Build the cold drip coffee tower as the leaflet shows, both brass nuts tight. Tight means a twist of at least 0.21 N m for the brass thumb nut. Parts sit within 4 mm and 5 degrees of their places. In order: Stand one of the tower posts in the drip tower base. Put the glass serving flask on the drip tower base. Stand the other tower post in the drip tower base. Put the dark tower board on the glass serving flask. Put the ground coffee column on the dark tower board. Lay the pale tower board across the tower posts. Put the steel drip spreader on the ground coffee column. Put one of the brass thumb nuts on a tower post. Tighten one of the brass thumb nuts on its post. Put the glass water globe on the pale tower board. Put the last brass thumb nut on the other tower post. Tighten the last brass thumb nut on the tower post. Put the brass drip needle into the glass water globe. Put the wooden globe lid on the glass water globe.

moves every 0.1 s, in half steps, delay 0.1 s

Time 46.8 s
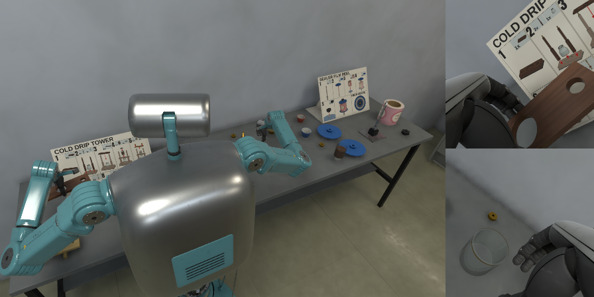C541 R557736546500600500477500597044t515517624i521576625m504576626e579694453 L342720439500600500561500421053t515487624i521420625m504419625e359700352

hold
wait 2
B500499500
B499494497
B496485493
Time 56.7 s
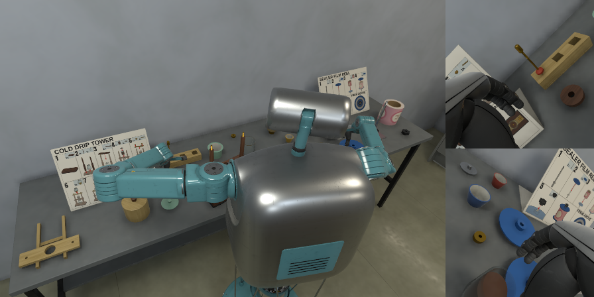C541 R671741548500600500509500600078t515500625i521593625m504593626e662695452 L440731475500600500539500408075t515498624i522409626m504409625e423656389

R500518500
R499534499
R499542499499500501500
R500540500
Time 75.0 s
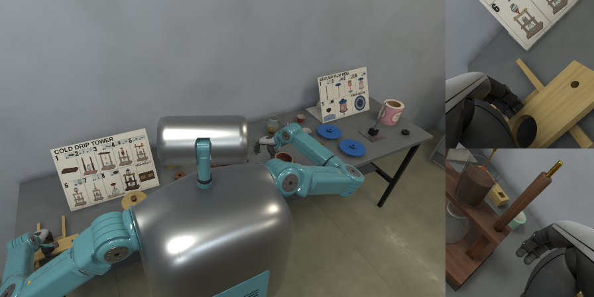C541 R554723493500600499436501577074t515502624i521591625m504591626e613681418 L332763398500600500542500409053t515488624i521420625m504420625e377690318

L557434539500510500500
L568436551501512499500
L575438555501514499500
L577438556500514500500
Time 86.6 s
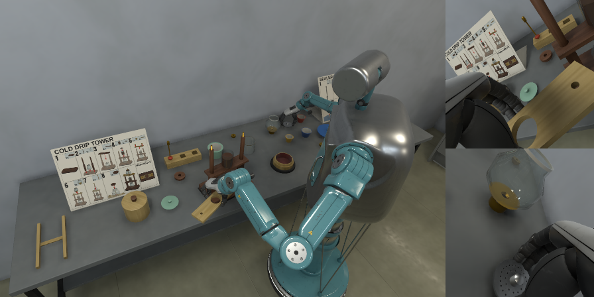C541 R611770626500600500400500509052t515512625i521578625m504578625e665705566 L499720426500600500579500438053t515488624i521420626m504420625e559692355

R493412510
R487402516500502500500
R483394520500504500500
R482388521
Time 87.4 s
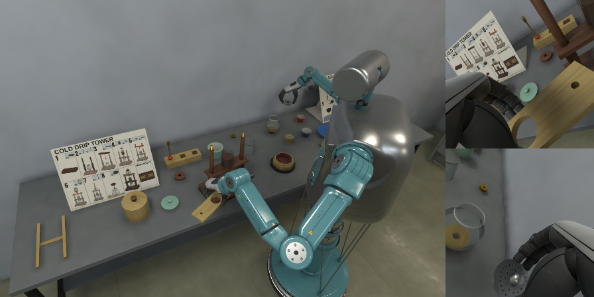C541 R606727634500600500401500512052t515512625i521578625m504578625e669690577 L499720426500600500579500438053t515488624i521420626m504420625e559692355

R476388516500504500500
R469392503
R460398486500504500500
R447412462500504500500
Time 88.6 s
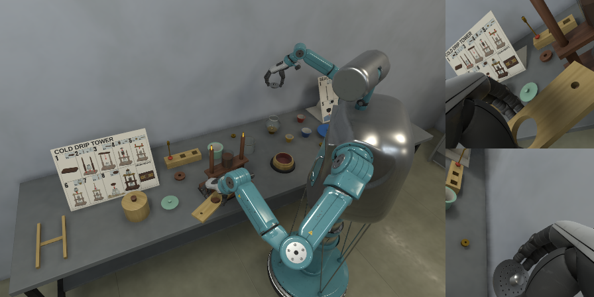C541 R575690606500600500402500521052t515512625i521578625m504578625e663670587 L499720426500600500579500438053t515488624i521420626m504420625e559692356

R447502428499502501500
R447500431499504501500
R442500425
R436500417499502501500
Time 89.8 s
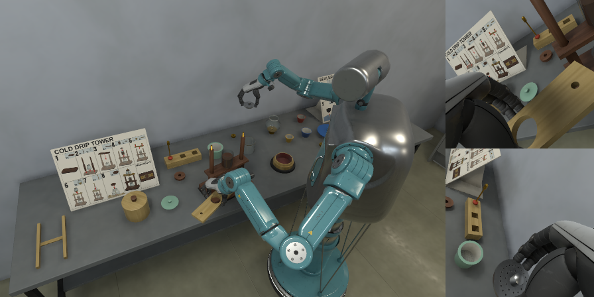C541 R534691550500600500404500527052t514512625i521578625m504578625e607681575 L499720426500600500579500438053t515488624i521420626m504420625e559692356

R432498407500502503500
R433500406501504501500
R437502404
R439504403499504501500
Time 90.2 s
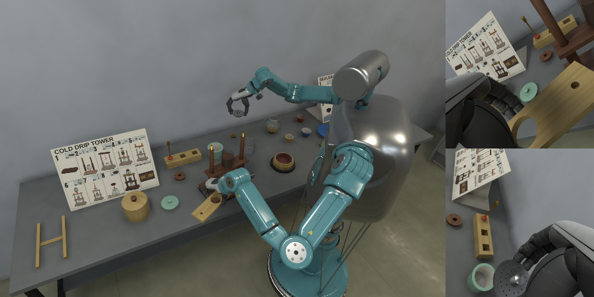C541 R521691534500600500404500529052t514512625i521578625m503578625e594681564 L499720426500600500579500438053t515488624i521420626m504420625e559692356

R446508401499504501500e442484425
R454512396e450470437
R471520393500502503500t502513499e459460451
R492532394500504503500e469466458
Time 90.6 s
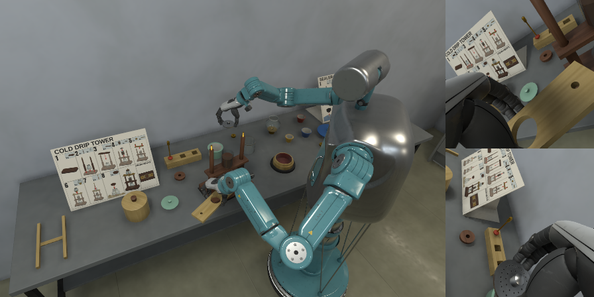C541 R509693510500600500405500532052t514512625i521578625m504578625e579674547 L499720426500600500579500438053t515488624i521420626m504420625e559692356

R509542405499504501500e477492455
R515550422e487514459
R512554448
R506552475500500500500
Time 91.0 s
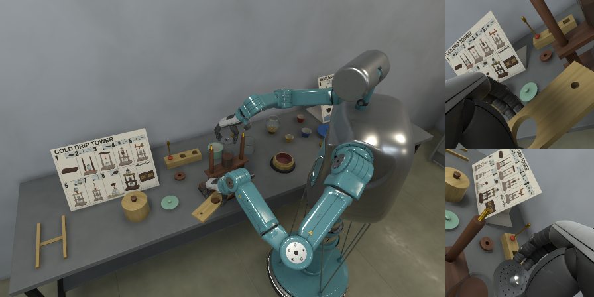C541 R510702491500600500406500534052t515512625i521578625m504578625e576675539 L499720426500600500579500438053t515488624i521420626m504420625e559692356

R503538494
R501518499
R500504500
hold
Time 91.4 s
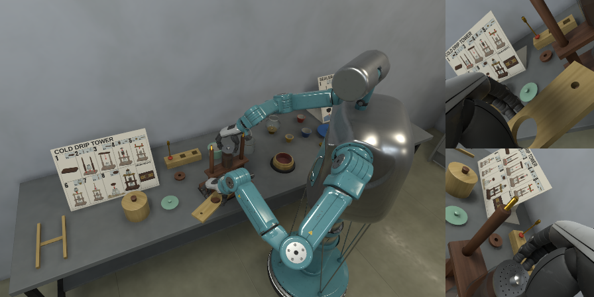C541 R511708489500600500406500534052t515512625i521578625m504578625e577678538 L499720426500600500579500438053t515488624i521420626m504420625e559692356

hold
R500512500499500499500
R497522500499500496500
R497528500
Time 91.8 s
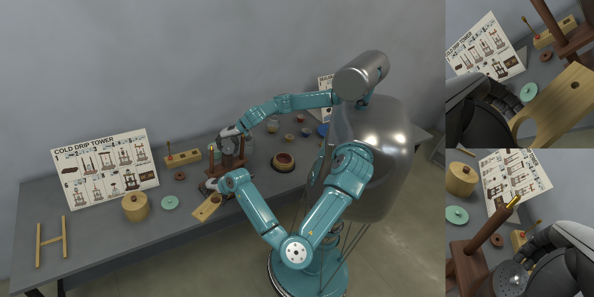C541 R510711489501600499406501534052t515512625i521578625m504578625e577679538 L499720426500600500579500438053t515488624i521420626m504420625e559692355

R499524499499500499500
R501514499
R501506501
hold
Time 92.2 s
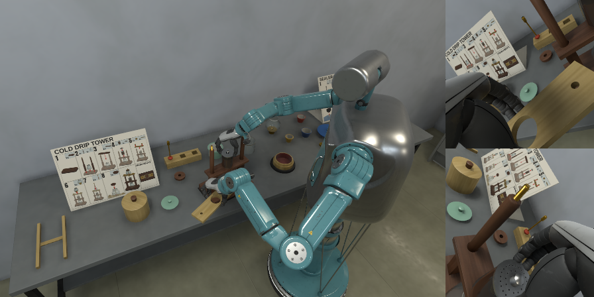C541 R510714489501600499406502534052t515512625i521578625m504578625e578681538 L499720426500600500579500438053t515488624i521420626m504420625e559692355

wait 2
Rt500507500i500496500m501498500
Rt499500500i500499500m500499500
Rt500499500i500501500m500501500
Rt500499500i500502500m500502500
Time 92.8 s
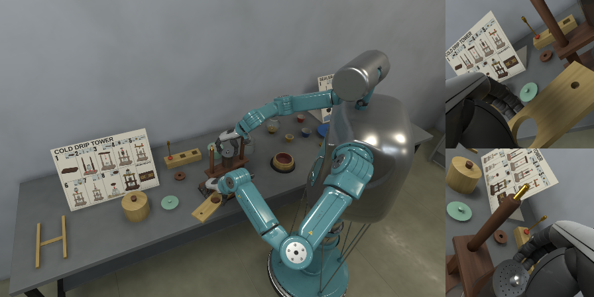C541 R510714489501600499406502534054t514510625i521579626m504579625e578681538 L499720426500600500579500438053t515488624i521420626m504420625e559692355

R500500500t500498500i500502500m500503500
R500494500t500497500i500503500m500503500
R500470500t500493500i500509500m500509500
R499444501t501493500i500510500m500510500
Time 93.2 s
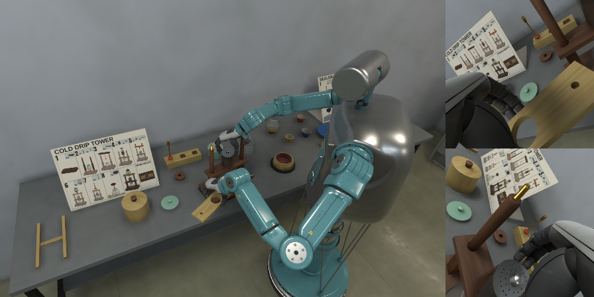C541 R510712489502600499406502534063t514507625i521584626m504584626e578680538 L499720426500600500579500438053t515488624i521420626m504420625e559692355

R492436517500502500500
R485442541t500498500 L501496504
R478468574500504500500 L504480527500504500500
R475494599501504501500e519488555 L510460552500508500500
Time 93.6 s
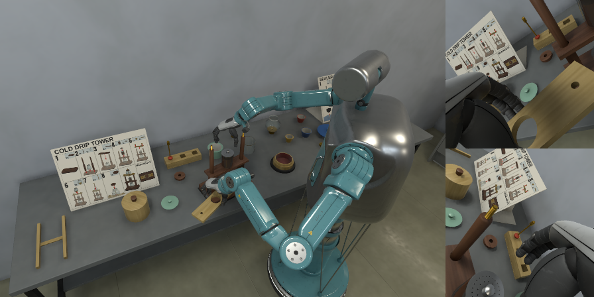C541 R508701495501600499406502535075t515502625i521591626m504591625e576675539 L499719427500600500579500438053t515488624i521420626m504420625e559692356

R487518610501506501500 L513444575500512500500
R503532610500506500500 L516434586500514500500
R519544603500506500500 L518430590500514500500
R526548599501506501500 L518430590500514500500
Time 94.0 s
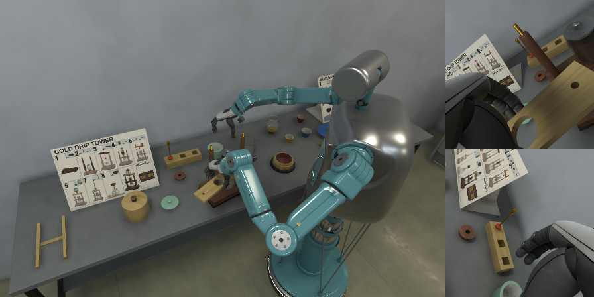C541 R507707520501600499408501539075t515502625i521591626m504591625e585677555 L502706445500600500572500431053t515488624i521420626m504420625e547692371

R533552597501506501500 L518430590500514500500
R537554596e565520562 L518430590500514500500
R539556595500504500500e567516558 L519432592500514500500
R537556593500506500500e567514549 L518436593501514501500
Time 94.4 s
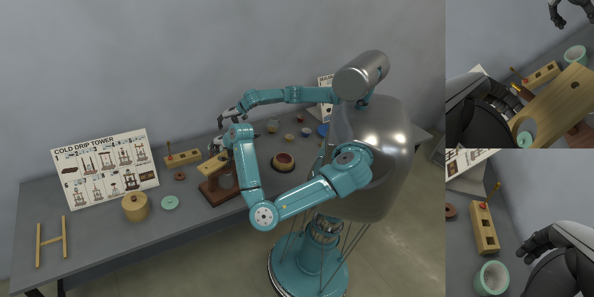C541 R514716538500600500409500542075t515502625i521591626m504591625e595681565 L505693462500600500566500425053t515488624i521420626m504420625e539688385

R537554590500506500500e565514542 L518442596501514501500
R536550586501506501500e562510536 L519450597500514500500
R530542569 L519480592500512500500
R520530548500502500500 L516508578501510501500
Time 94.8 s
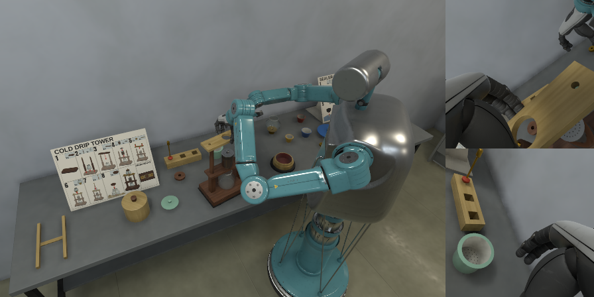C541 R522728557500600500411500546075t515502625i521591626m504591625e611684575 L510682484500600499557500418053t515488624i521420626m504420625e533678408

R510516524 L509534545
L502540518
L500530503
hold
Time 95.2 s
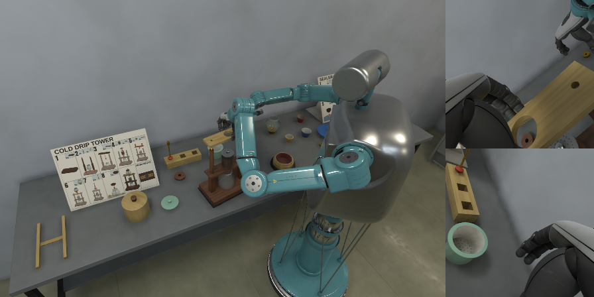C541 R523730560500600500411500546075t515502625i521591626m504591625e613684576 L511689490499600500555501417053t515488624i521420626m504420625e534681411

hold
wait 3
L499498499
hold
hold
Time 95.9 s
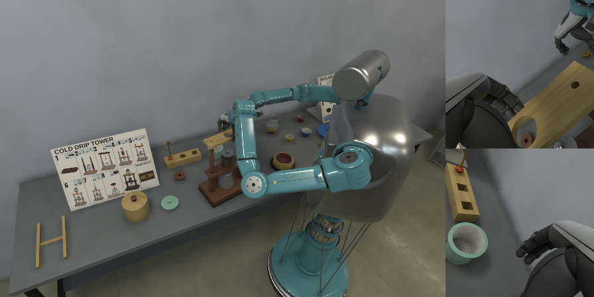C541 R523730560500600500411500546075t515502625i521591626m504591625e613684576 L511689490499600500555501417053t515488624i521420626m504420625e534681411

hold
L500510500
L500522500
L499528499
L500526500
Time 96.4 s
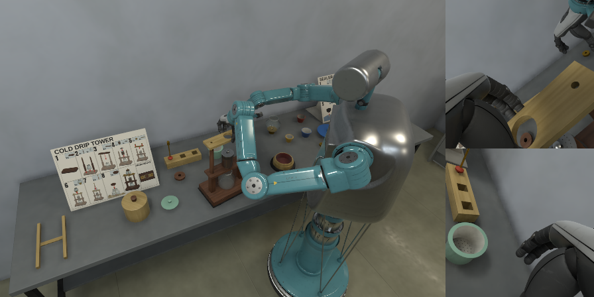C541 R523730560500600500411500546075t515502625i521591626m504591625e613684576 L511691490499600500555501417053t515488624i521420626m504420625e535683410

L500526500
L500526500500502500500
L500518500
hold
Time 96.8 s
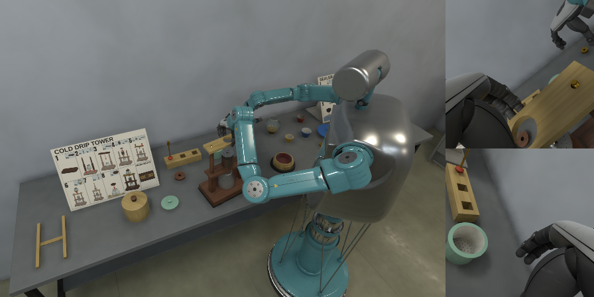C541 R523730560500600500411500546075t515502625i521591626m504591625e613684576 L510697490499600500555501416053t515488624i521420626m504420625e536686409

hold
R499518524500504500500t500504500i500496500m500494500 L500502500t500491499i500505499m500503499
R497536551500506500500t500509500i500490500m500489500 Lt501500500i500501500m500501500
R499552572500508500500t500510500i500489500m500489500 Lt500501500i500499500m500499500
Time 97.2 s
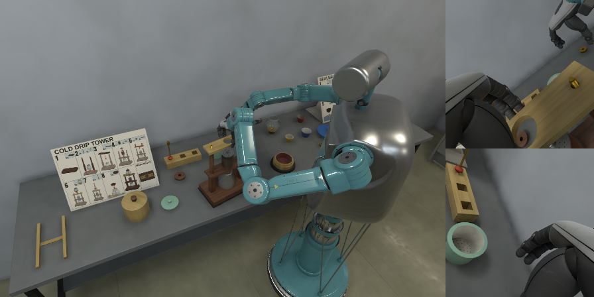C541 R523733564500600500412500548070t515504625i521589626m504588625e614685577 L510697490499600500555501416054t515489624i521420625m504420625e536686409

R498558582500510500500t500509500i500496500m500495500 Lt500501500i500498500m500498500
R498562588501510501500t500502500i500497500m500498500 Lt500501500i500498500m500497500
R498562588501510501500t500502500 L500496500t500502500i500497500m500497500
R498566582501510501500i500497500m500498500 L500470500t500508500i500492500m500492500
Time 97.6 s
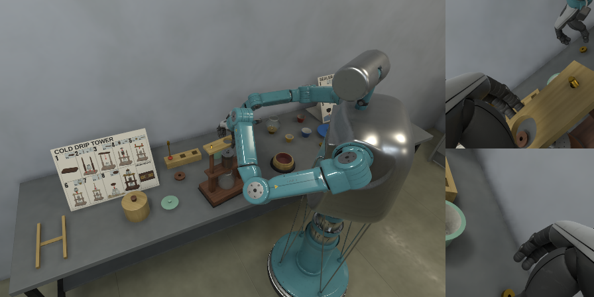C541 R523745581501600500415500553053t515512625i521581626m504580626e615688576 L510698490499600500555501416059t515491624i521418626m504417625e536686409

R496566572501508501500t500506499i500495499m500497499 L497444494i500491500m500492500
R497558548t500500499i500499500m500499500 L487434476500496500500t500505500i500494500
R499546524500502503500t500500499i500501500m500501500 L473436453500494497500
R500526508t500498500 L460444430500492497500
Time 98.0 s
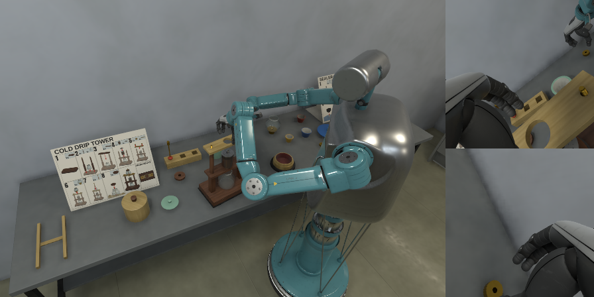C541 R522758593500600500418500557048t515515624i521577625m504578625e612691572 L509687487499600500556501417074t515498624i521409626m504409625e533680408

L450452414500490500500
Ri500501500 L447454408500490500500
L449456407499490499500
R500502500 L449456407499490499500
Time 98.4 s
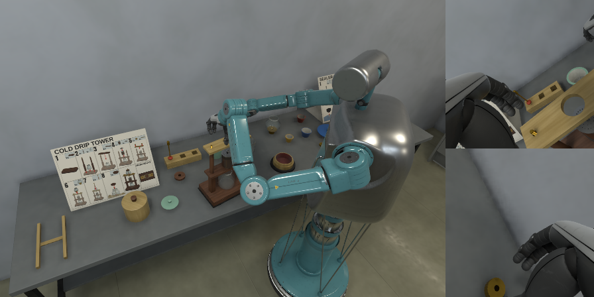C541 R522760594499600500418499558051t515514624i521579625m504579625e612691572 L499676469500600501561500421075t515498624i521409626m504409625e531674397

L447458408500488500500
L449458410500488500500
L451460415497490500500
L461468431497494500500
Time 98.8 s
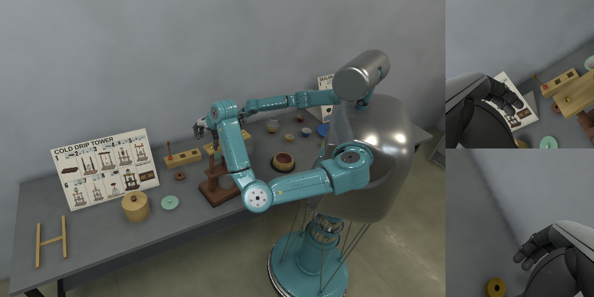C541 R522760594499600500418499558051t515514624i521579625m504579625e612691572 L488668450500600500568500426075t515498624i521409626m504409625e531668388

L471476452500494500500
L486488475
hold
L500500500
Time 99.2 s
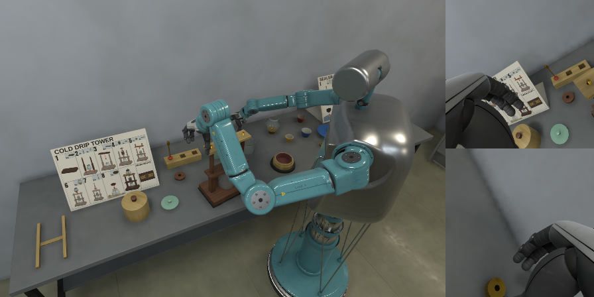C541 R522760594499600500418499558051t515514624i521579625m504579625e612691572 L483663441501600500570500429075t515498624i521409626m504409625e531666385

hold
hold
R499516499500500497500
R499534499e484506487
R499544499e484508485
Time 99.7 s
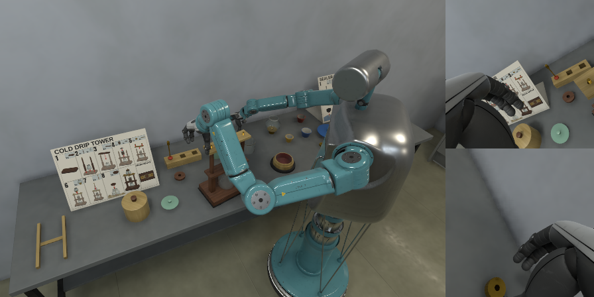C541 R522762594501600500418500558051t515514624i521579625m504579625e610692570 L483663442501600500570500429075t515498624i521409626m504409625e531666385

R500540500
R500534500
R501528499
hold
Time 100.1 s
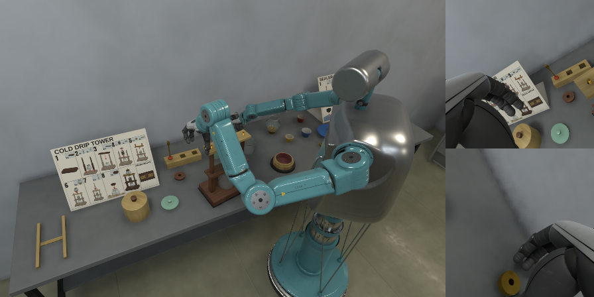C541 R522769594501600500418501558051t515514624i521579625m504579625e608694568 L483663442501600500570500429075t515498624i521409626m504409625e531666385

R500506500
hold
hold
hold
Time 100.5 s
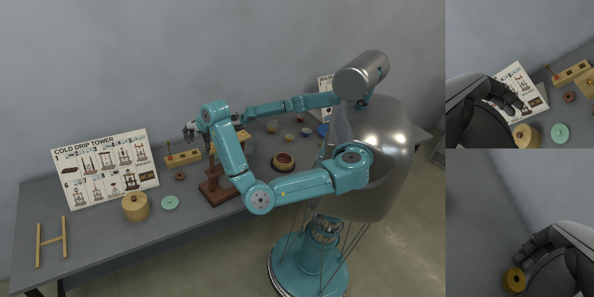C541 R522771594501600500418500558051t515514624i521579625m504579625e608694566 L483663442501600500570500429075t515498624i521409626m504409625e531666385

Rt500505500i500495500m500495500
hold
Rt500505500i500495500m500495500
Rt500504500i500495500m500495500
Rt500504500i500495500m500495500
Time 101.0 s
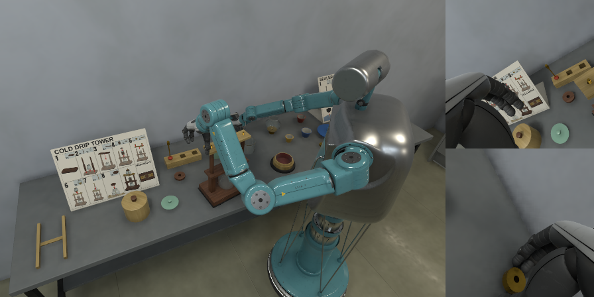C541 R522771594501600500418500558039t515519624i521573625m504573625e608694567 L483663442501600500570500429075t515498624i521409626m504409625e531666385

Ri500495500m500495500
Rt500504500i500495500m500495500
Rt500504500i500495500m500495500
Rt500504500i500494500m500495500
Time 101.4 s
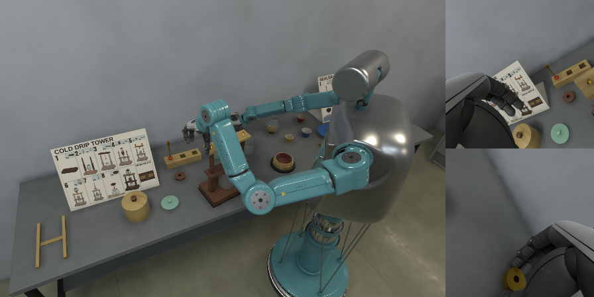C541 R522771594501600500418500558028t515524624i521567626m504567625e608694567 L483663442501600500570500429075t515498624i521409626m504409625e531666385

Rt500504500i500494500m500495500
Rt500499500i500499500m500495500
Rt500504499i499497499m500499499
Rt501509498i499495498m501499499
